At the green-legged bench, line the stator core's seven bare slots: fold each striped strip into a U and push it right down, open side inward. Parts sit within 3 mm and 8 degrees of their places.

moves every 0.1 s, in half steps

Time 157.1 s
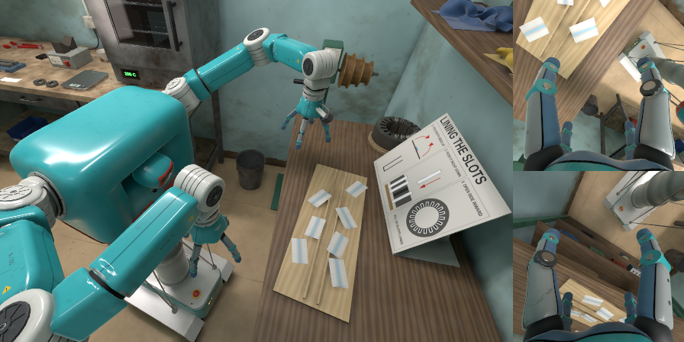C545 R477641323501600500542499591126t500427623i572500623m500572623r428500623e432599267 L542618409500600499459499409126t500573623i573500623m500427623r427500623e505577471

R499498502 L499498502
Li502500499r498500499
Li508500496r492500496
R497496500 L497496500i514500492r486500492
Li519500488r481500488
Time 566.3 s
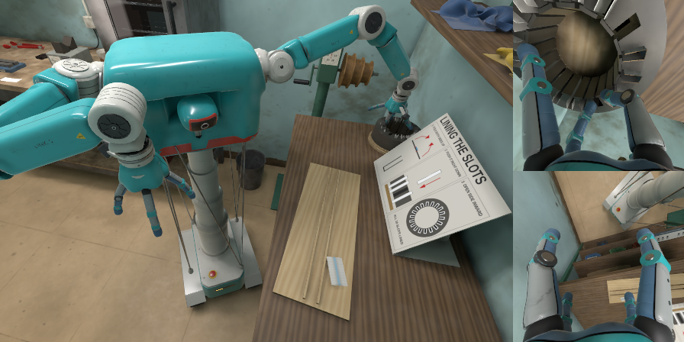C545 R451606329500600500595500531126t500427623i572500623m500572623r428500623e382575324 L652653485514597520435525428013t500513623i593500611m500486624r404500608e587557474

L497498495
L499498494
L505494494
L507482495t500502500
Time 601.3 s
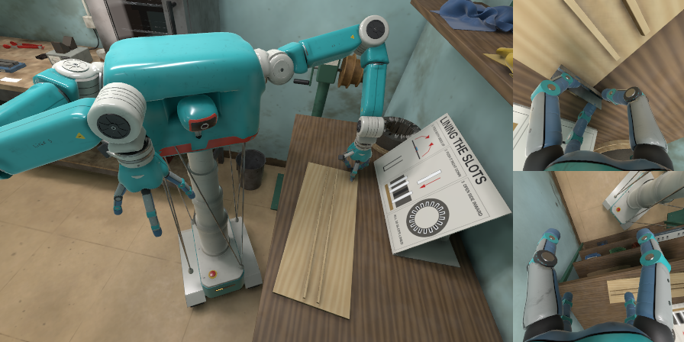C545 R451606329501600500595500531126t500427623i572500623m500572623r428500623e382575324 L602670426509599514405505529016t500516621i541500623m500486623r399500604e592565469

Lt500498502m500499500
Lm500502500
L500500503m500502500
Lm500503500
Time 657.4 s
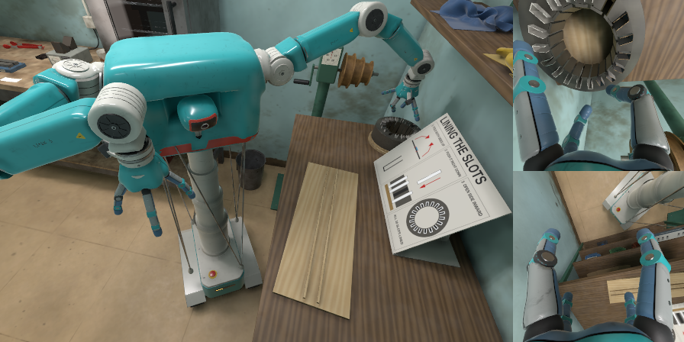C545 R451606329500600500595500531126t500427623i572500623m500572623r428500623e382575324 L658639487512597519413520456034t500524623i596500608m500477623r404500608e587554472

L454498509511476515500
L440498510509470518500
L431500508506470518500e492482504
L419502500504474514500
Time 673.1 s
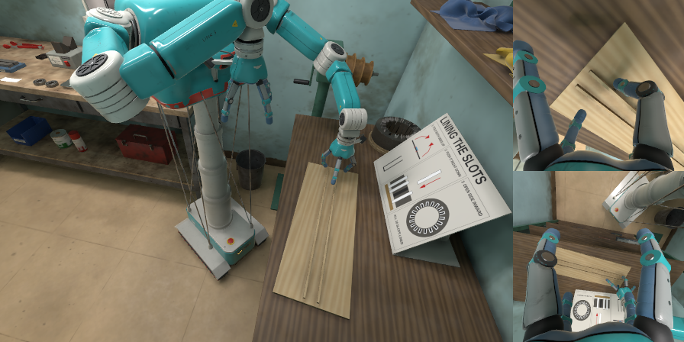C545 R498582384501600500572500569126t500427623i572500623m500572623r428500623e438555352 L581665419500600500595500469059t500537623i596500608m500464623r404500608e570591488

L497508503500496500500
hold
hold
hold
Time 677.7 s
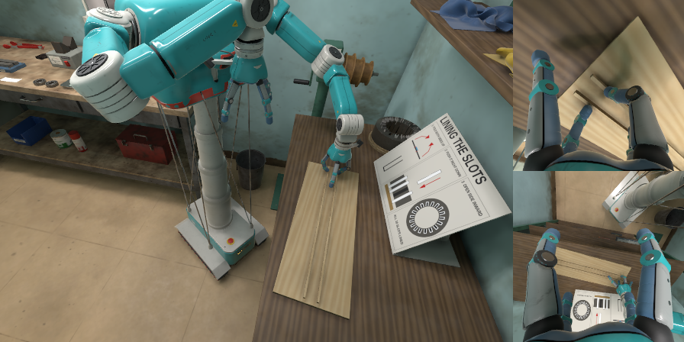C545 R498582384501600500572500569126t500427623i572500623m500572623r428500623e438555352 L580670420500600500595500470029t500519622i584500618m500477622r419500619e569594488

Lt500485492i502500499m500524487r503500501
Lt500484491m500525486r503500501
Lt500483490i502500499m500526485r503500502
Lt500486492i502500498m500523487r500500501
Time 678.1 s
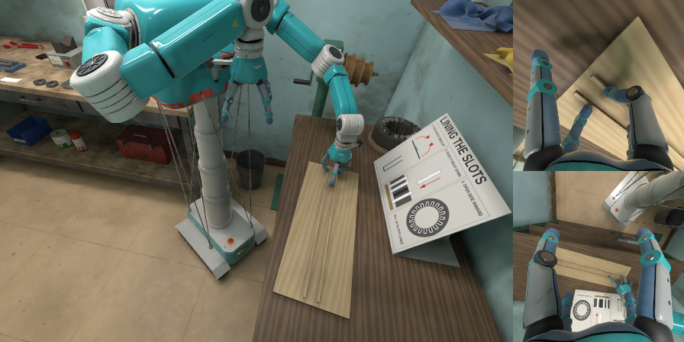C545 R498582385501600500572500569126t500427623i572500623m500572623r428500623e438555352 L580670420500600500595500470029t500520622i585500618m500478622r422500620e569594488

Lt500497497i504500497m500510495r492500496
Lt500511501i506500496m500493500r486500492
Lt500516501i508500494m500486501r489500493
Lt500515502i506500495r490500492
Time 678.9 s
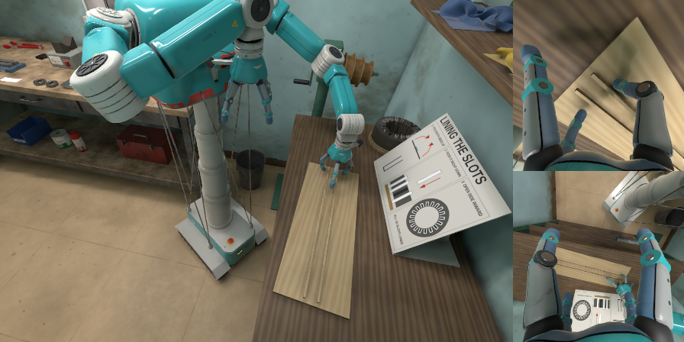C545 R498582385501600500572500569126t500427623i572500623m500572623r428500623e438555352 L580670420500600500596500471058t500536623i591500613m500464623r405500609e569594488

hold
hold
hold
L499500502
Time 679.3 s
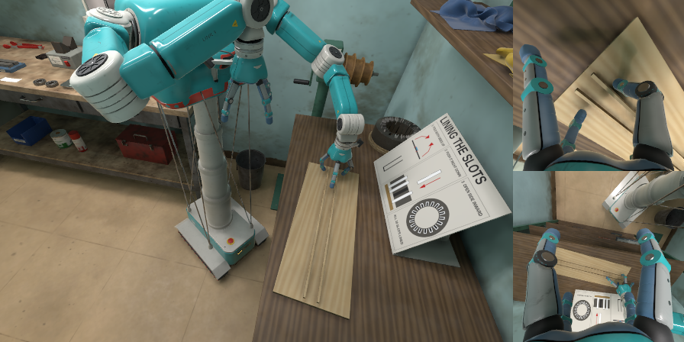C545 R498582385501600500572500569126t500427623i572500623m500572623r428500623e438555352 L580670420500600500596500471058t500536623i592500612m500464623r404500609e569594488

L499504502
L499508502
L499508502
L499504502
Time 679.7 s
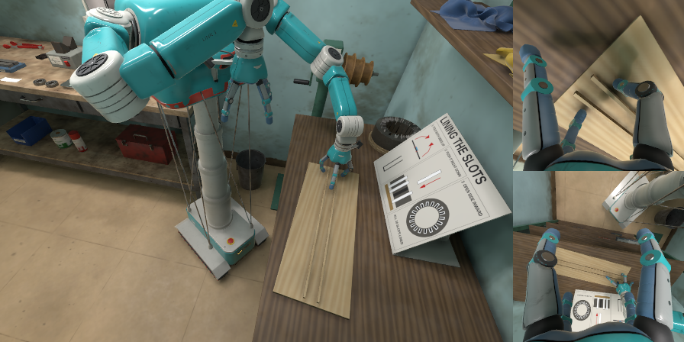C545 R498582385501600500572500569126t500427623i572500623m500572623r428500623e438555352 L580672420500600500596500471058t500536623i592500612m500464623r404500609e568594487

L499502502
hold
hold
hold
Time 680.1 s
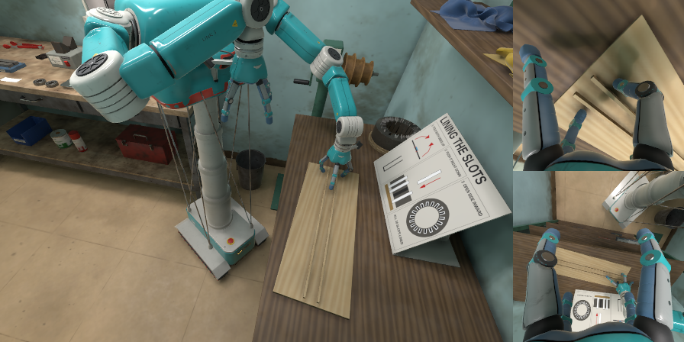C545 R498582385501600500572500569126t500427623i572500623m500572623r428500623e438555352 L580672420500600500596500471058t500536623i592500612m500464623r404500609e568595487

hold
Lt500495500m500505500
hold
Lt500495500m500505500
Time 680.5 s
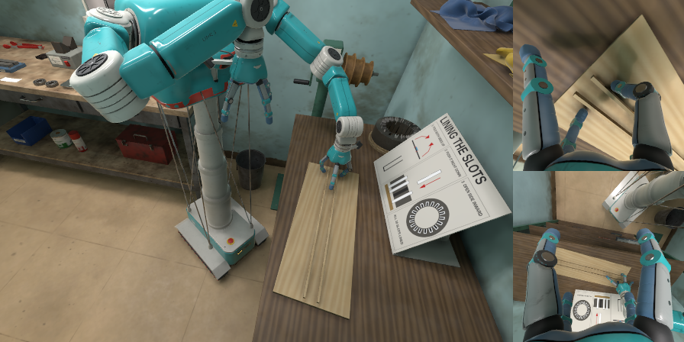C545 R497582385501600500572500569126t500427623i572500623m500572623r428500623e438555352 L580672420500600500596500471051t500532623i592500612m500468623r404500609e568595487

Lt500495500m500505500
Lt500495500m500505500
Lt500495500m500505500
Lt500495500m500505500
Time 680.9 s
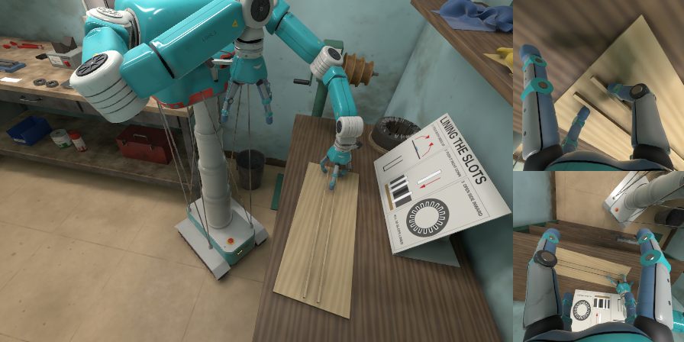C545 R498582385501600500572500569126t500427623i572500623m500572623r428500623e438555352 L580672420500600500596500471042t500527623i592500612m500472623r404500609e568595487

Lt500500499m500505500
Lt500501500m500506500
Lt500495498m500505498
Lt500489497i502500498m500510496r503500503
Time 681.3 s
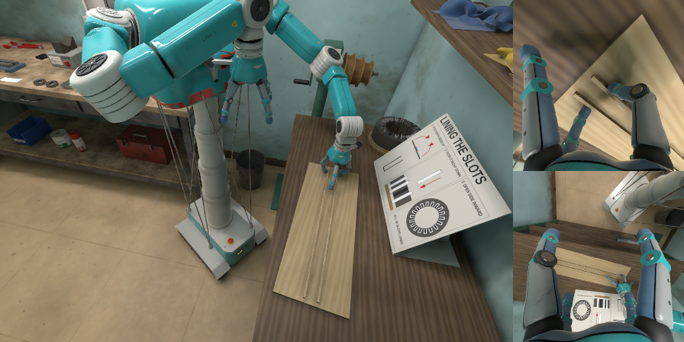C545 R497582385501600500572500569126t500427623i572500623m500572623r428500623e438555352 L580672420500600500596500471039t500527623i592500612m500475623r404500609e568595487

Lt500485495i499500501m500515493r505500504
Li497500502m500516493r505500504
Li496500503m500517493r505500504
Li496500503r505500504
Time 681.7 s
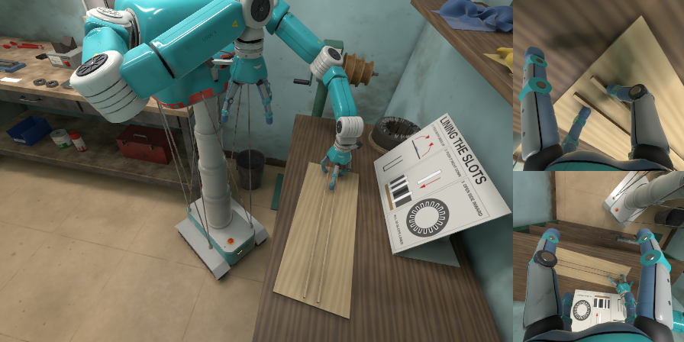C545 R498582385501600500572500569126t500427623i572500623m500572623r428500623e438555352 L581672420500600500596500471037t500525623i588500615m500475623r410500614e568595487

Li495500504r506500504
Lr506500504
Li498500501r506500504
Lr506500503
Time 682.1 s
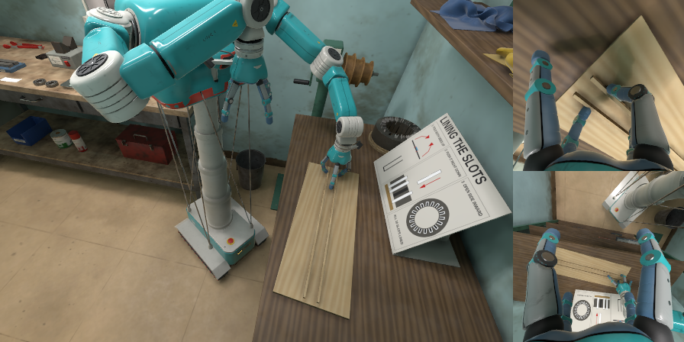C545 R498582385501600500572500569126t500427623i572500623m500572623r428500623e438555352 L581672420500600500596500471037t500525623i584500618m500475623r417500618e568595487

Li499500500
Li497500502r503500502
L495496503i496500502r504500502
L492496509500498500500
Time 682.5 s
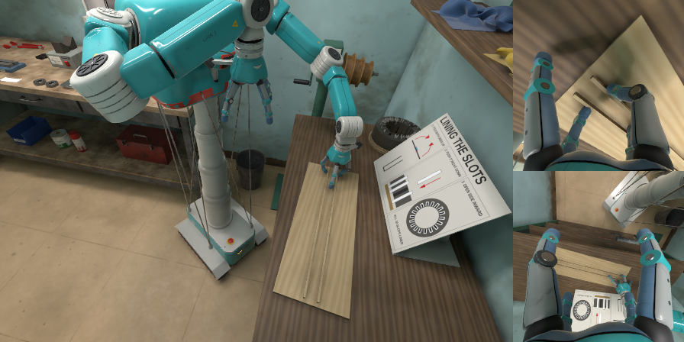C545 R498582385500600500572500569126t500427623i572500623m500572623r428500623e438555352 L580672420500600500596500471037t500525623i582500619m500475623r421500621e568595487

L489496519500496500500r501500500
L485496527500494500500i498500501m500516493r501500500
L483496536500494500500i497500501r501500500
L481496542500492500500
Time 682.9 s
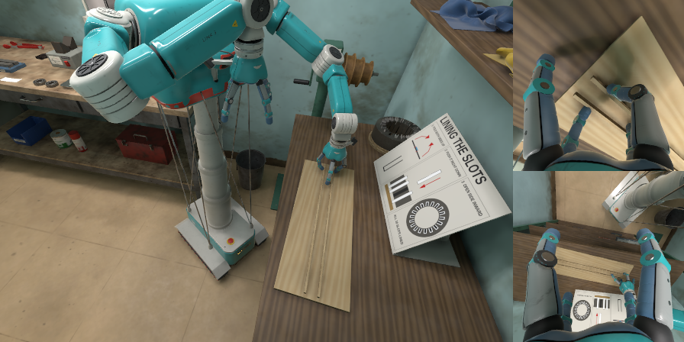C545 R498582384501600500572500569126t500427623i572500623m500572623r428500623e438555352 L577672425500600500597500475037t500525623i577500621m500475623r424500622e570595493

L479496545500490500500
L479496545500490500500i498500501
L478496542500492500500
L479496537500492500500
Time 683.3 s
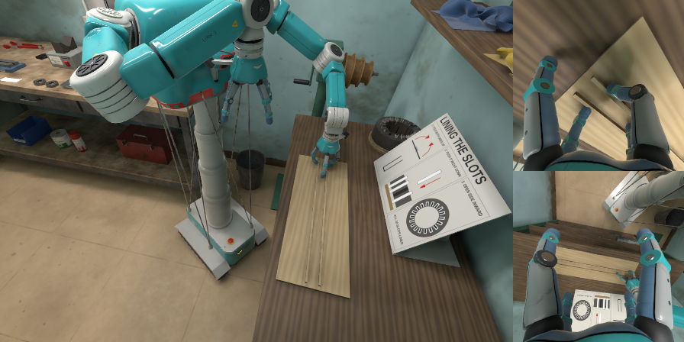C545 R498582384501600500572500569126t500427623i572500623m500572623r428500623e438555352 L573672434500600499598499481037t500525623i575500622m500475623r424500622e573596502

L483496530502494501500
L489496519502496501500
L495496512
L498496506
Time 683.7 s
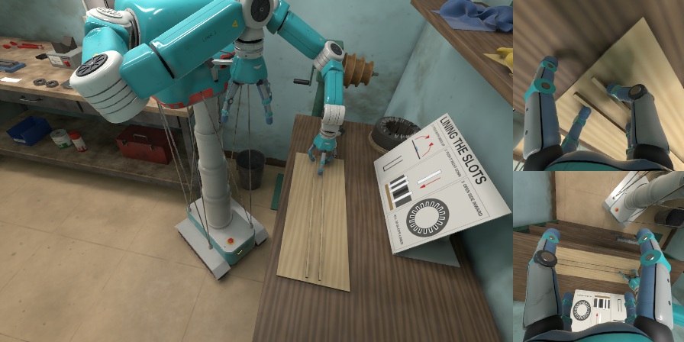C545 R498582384500600500572500569126t500427623i572500623m500572623r428500623e438555352 L571672437500600500599500484037t500525623i575500622m500475623r424500622e574596506

hold
hold
L494496511500498500500
L488496521500496500500
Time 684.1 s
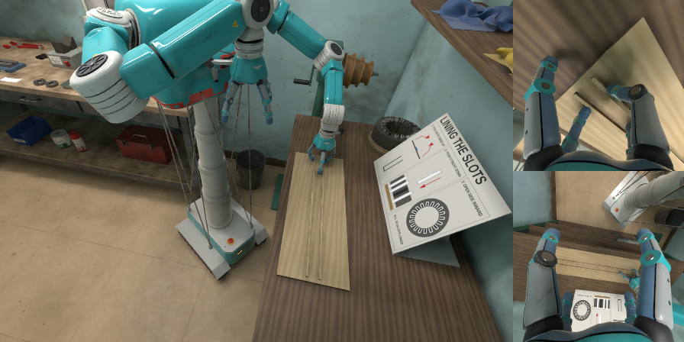C545 R498582384500600500572500569126t500427623i572500623m500572623r428500623e438555352 L570672438500600500599500484037t500525623i575500622m500475623r424500622e574596507

L483496533500494500500
L478496542500492500500
L472496552500490500500
L469496560500488500500
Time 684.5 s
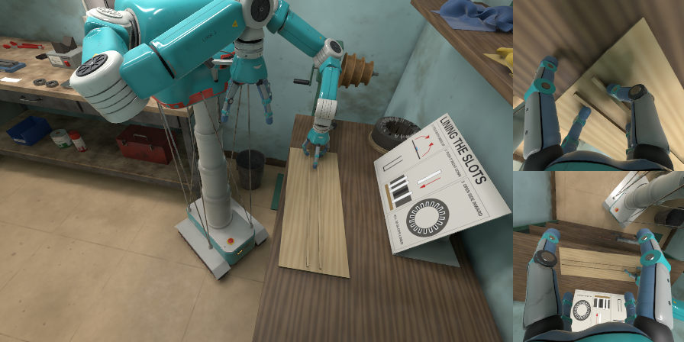C545 R498582384501600500572500569126t500427623i572500623m500572623r428500623e438555352 L566672446500600500599500489037t500525623i575500622m500475623r424500622e575597515

L466496563500488500500
L465496564500488500500
L465496564499488502500
L466496563499490502500
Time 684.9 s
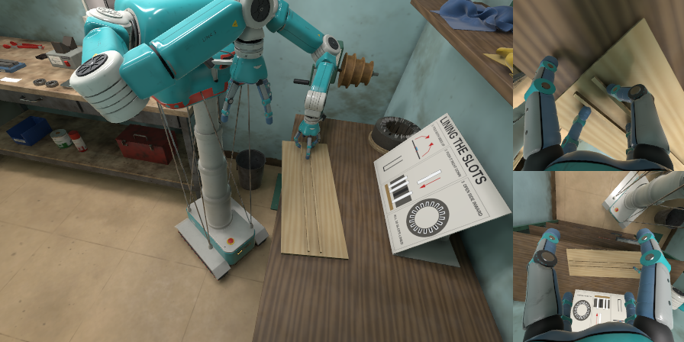C545 R498582384500600500572500569126t500427623i572500623m500572623r428500623e438555352 L558672461500600499600500499037t500525623i575500622m500475623r424500622e575597527

L466496563502490501500
L463498566502490501500
L459502568502490501500t500491496i501500499m500509496
L459502565500490503500m500503499r499500500
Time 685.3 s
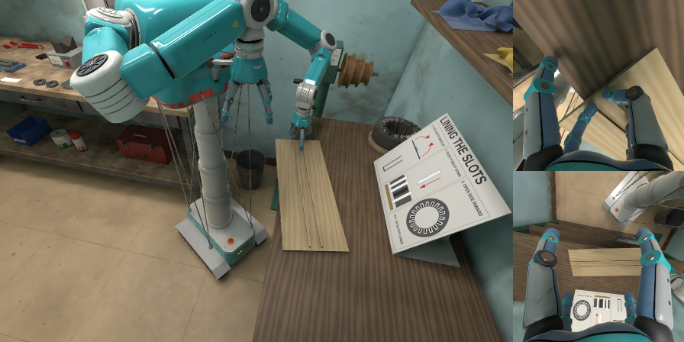C545 R498582385500600500572500569126t500427623i572500623m500572623r428500623e438555352 L551672474501600500600499506013t500515619i575500622m500489617r424500622e573596538

L464500559500492503500t500494498i501500500m500504500
L471498551502494501500r501500500
L482498532500496500500t500506505i520500487m500492506r480500487
L491498514t500504505i520500487m500494506
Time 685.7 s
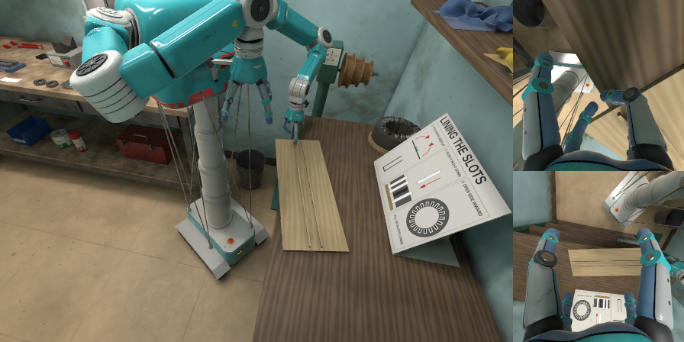C545 R497582385501600500572500569126t500427623i572500623m500572623r428500623e438555352 L547672483500600500599500510009t500513620i580500620m500490619r419500619e571595547

Lt500501504m500496505
Lt500495501m500502502
Lt500493500m500505500
Lt500494500m500506500
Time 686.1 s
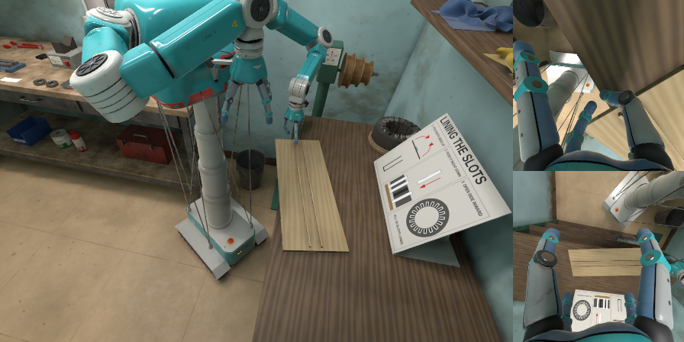C545 R497582385501600500572500569126t500427623i572500623m500572623r428500623e438555352 L546672483500600500599500510009t500510623i596500609m500488624r404500609e571595547

Lt500494500m500506500
Lt500494500m500506500
L499494502t500504499m500496499
L499484502t500516499m500486499
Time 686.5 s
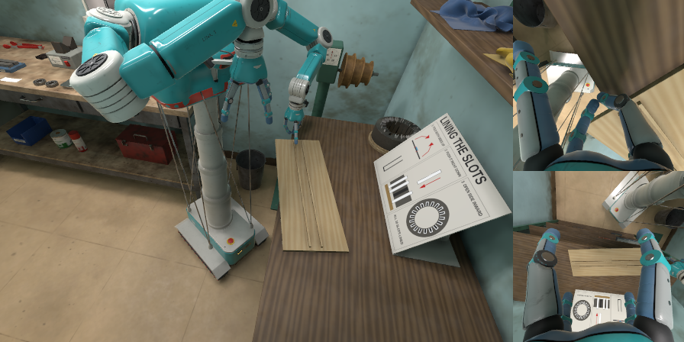C545 R497582385501600500572500569126t500427623i572500623m500572623r428500623e438555352 L546671483500600500599500510004t500508623i596500609m500491623r404500609e571595547

L501476498t500524500m500477500
L508482484500504500500t500523500m500476500
L517492470500508500500t500515500m500483500
L519498464500508500500t500508500
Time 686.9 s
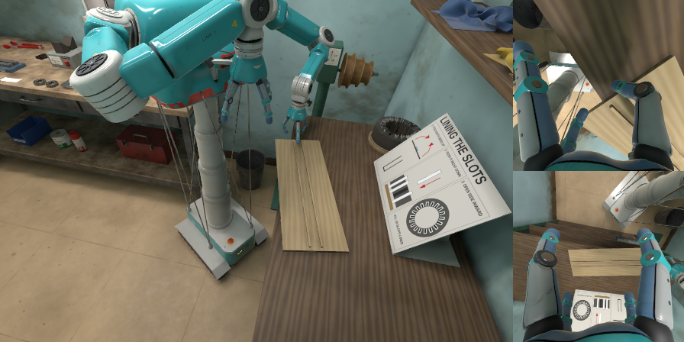C545 R497582385501600500572500569126t500427623i572500623m500572623r428500623e438555352 L549669479500600500600500507054t500534623i596500609m500467623r404500609e573594545

L518498463500508500500
L518498463500508500500
L517498464500508500500
L511498465501506498500
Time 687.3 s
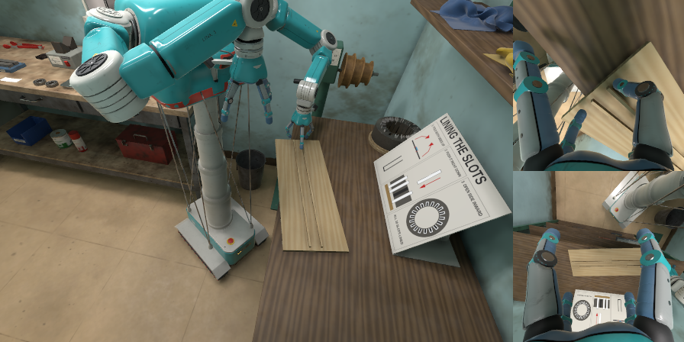C545 R497582385501600500572500569126t500427623i572500623m500572623r428500623e438555352 L552669471500600500600500501058t500536623i596500609m500464623r404500609e574595538

L503498466
L500500466
L499502470
L498508483
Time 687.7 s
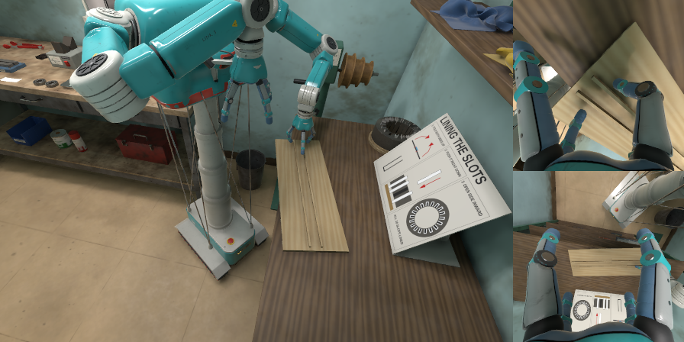C545 R497582385501600500572500569126t500427623i572500623m500572623r428500623e438555352 L553669464500600500600500500058t500536623i596500609m500464623r404500609e574598531

L498516496
L499516502
L500512503
L499506502
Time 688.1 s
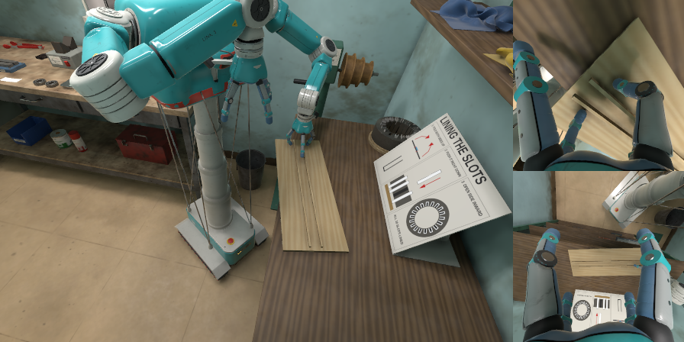C545 R497582385501600500572500569126t500427623i572500623m500572623r428500623e438555352 L553673464500600500600500500058t500536623i596500609m500464623r404500609e573600530

L499504502
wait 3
L494504501t500495500m500504501
L492502501
L492502501499500502500
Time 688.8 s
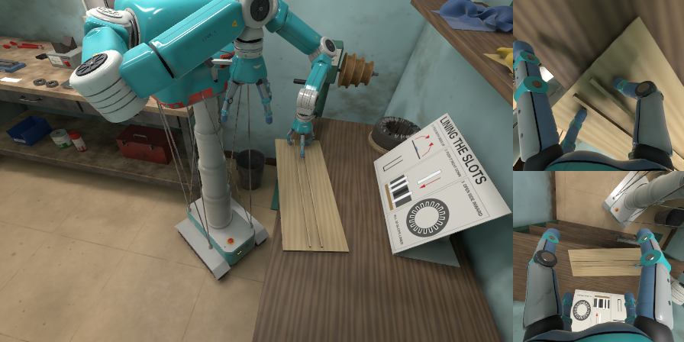C545 R497582385501600500572500569126t500427623i572500623m500572623r428500623e438555352 L552672464501600500600499500055t500535623i596500609m500466623r404500609e573600530

Lt500494500m500505500
L496504502m500505500
Lt500494500
Lt500493499m500506500
hold
